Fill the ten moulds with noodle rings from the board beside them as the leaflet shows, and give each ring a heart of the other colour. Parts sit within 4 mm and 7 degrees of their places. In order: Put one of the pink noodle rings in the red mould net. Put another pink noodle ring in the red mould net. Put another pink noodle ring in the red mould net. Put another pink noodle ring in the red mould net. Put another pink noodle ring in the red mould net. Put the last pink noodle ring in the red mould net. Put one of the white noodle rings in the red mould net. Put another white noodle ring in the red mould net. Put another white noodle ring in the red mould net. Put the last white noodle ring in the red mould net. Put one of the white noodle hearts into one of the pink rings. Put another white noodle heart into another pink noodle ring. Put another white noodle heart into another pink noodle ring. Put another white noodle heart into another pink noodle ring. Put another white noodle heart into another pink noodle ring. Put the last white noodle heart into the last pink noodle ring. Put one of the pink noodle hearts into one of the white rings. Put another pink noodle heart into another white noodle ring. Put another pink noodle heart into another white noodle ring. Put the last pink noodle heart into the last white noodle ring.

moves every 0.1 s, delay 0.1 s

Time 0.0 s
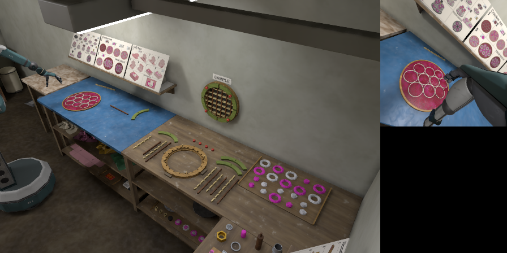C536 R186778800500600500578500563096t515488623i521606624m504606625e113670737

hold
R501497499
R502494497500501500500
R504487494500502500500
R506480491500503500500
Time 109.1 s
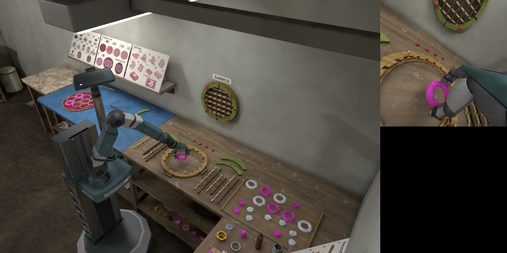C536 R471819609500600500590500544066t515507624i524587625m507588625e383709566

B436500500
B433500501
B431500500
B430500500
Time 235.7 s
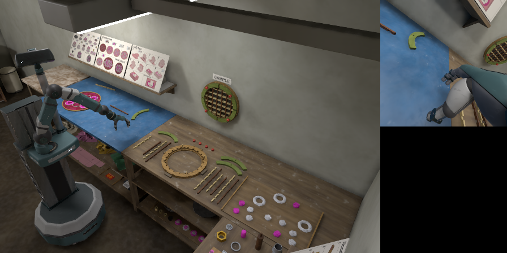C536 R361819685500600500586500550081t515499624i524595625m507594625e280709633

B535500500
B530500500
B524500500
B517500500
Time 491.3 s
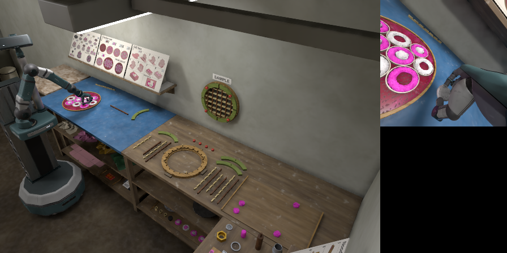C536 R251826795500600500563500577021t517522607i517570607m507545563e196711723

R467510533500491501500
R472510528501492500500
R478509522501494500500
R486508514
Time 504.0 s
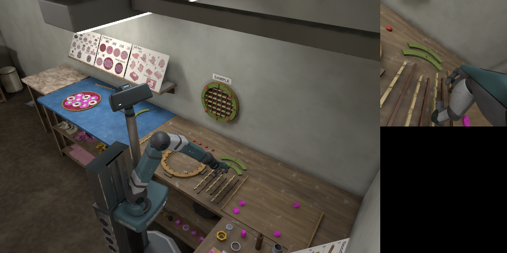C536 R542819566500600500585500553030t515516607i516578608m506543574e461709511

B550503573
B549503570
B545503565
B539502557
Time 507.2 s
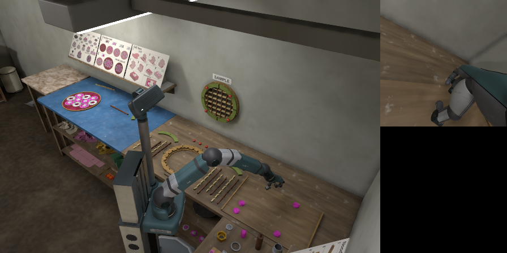C536 R626826534499600500597500525030t515516607i516578608m506543574e524733504

R542505467500506499500
R540506468500506499500
R538507471500505499500
R532507476500504499500
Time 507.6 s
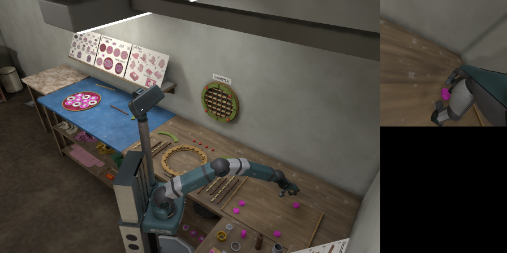C536 R644829521500600500599500516030t515516607i516578608m506543574e534748499

R525508481500503499500
R516508488
R509507492500501500500
R504504496
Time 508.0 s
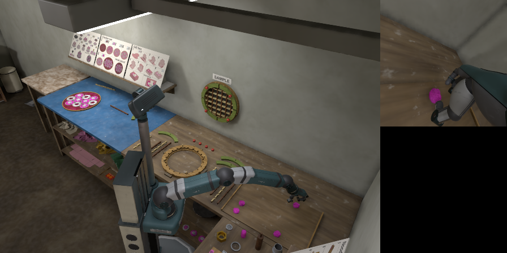C536 R652832516500600500599500513030t515516607i516578608m506543574e539760497

hold
R499500500500500499500
R499500500
hold
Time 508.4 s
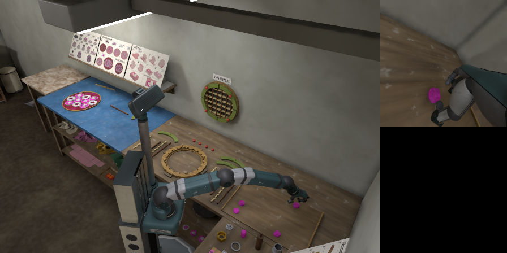C536 R652833516500600500599500513030t515516607i516578608m506543574e539760497

R501501500
R501509501
R501517503
R501520503
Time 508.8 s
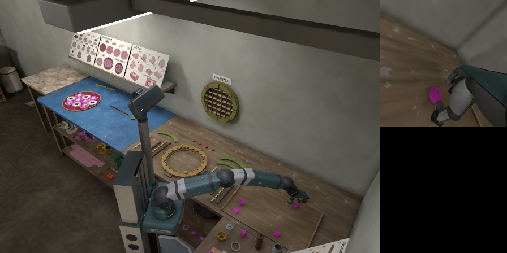C536 R653836516500600500599500513030t515516607i516578608m506543574e539762497

R500518502
R500513500
R500508500
R500503500
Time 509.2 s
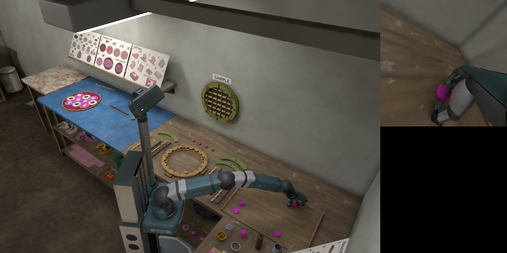C536 R653842517500600500599500513030t515516607i516578608m506543574e540766498

hold
hold
Rt501504499i501495500
hold
Rt501505500i500495500
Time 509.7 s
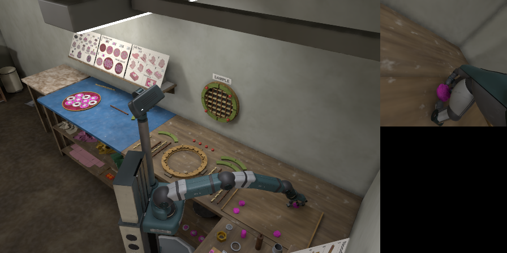C536 R653842517500600500599500513025t516519606i517574608m506543574e540766498

Rt500504500i500495500
Rt500503500i500495500
Rt500498500i500499500
Rt500501499i500498498m500500498
Rt501503499i501496498m500500497
R500497500t501505499
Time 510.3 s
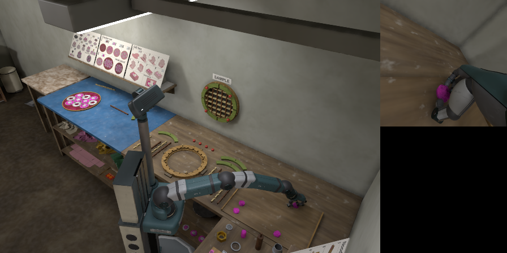C536 R653842517500600500599500513023t516520606i517572607m507543574e540766498

R500492500t501505499i501494499m500500497
R496483502500499500500t500506499m500500497
R490475507m500500497
R481472514500497500500m500500497
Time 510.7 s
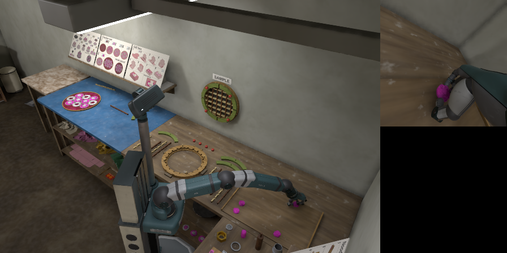C536 R651836518500600500599500514020t517521606i517570607m507543569e538759498

R469476522500496500500t500506498m500500497
R461481529500495500500m500500497
R457487531500494501500
R456491532500493501500i501494498m500500497
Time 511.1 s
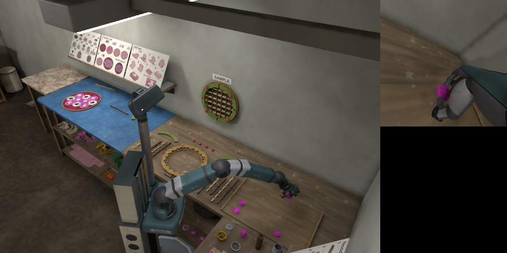C536 R635828529501600500598499521020t517522606i517571607m507543566e528739502

R455494533500493501500
R455495534500493501500
R455496534500493501500m500501499
R455496535500492501500
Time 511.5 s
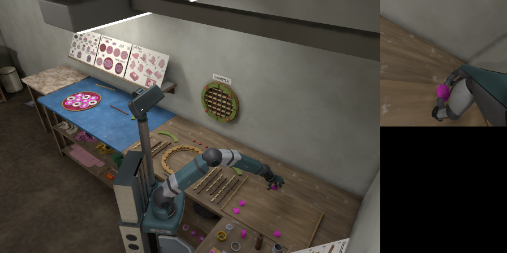C536 R615825542501600500595499531020t517522606i517571607m507544564e517727506

R455496535500492501500
R455496534500492501500
R455496534500492501500
R455496535500491501500
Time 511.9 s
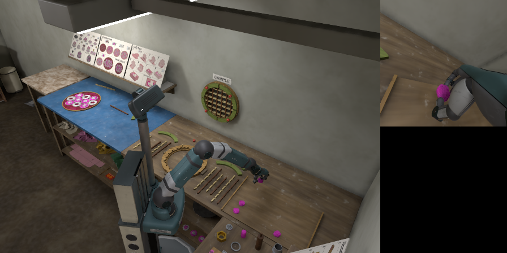C536 R596823555501600500590499543020t517522606i517571607m507544563e506719510

R455496535500491501500
R455496535500490500500
R455495535500490500500
R454495535500490501500
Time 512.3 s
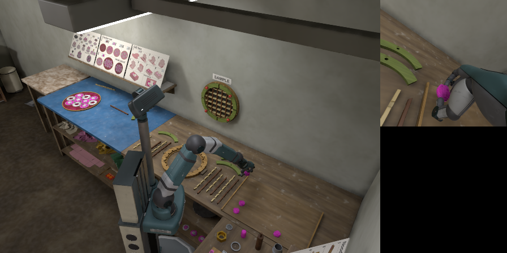C536 R579822567501600500584499554020t517522606i517571607m507544563e497714512

R454496535500490501500
R455496534500490501500
R456496533500490501500
R460497530500490500500
